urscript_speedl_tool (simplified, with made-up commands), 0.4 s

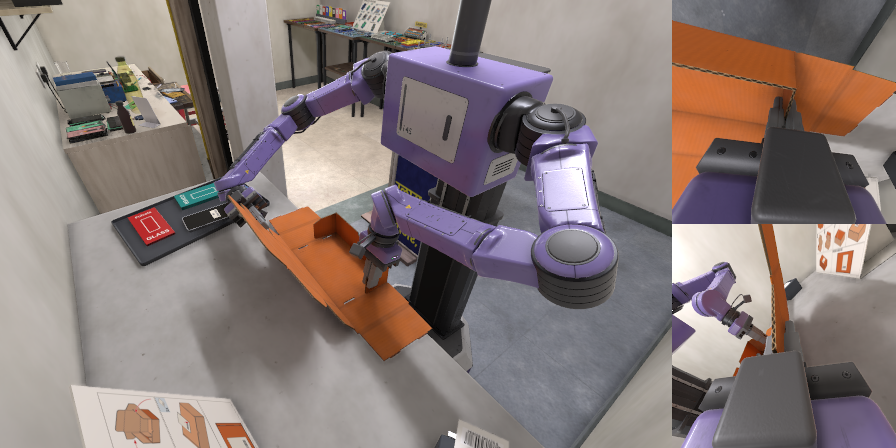R -186 523 641, 56 0 -83, -74 46 -50, 6. L 84 618 549, -14 99 -10, 58 0 -81, 6. Base. Camera 1465, 0 63 78, 100 0 0

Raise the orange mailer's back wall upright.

right: speedl(in_tool([-0.021, -0.069, -0.003, 0.02, 0.02, -0.43]), a=5)
right: rq_move(255)
left: speedl(in_tool([0.000, 0.001, -0.002, 0.00, 0.00, 0.00]), a=5)
left: rq_move(255)
set_base([0.000, 0.000, 0.000])
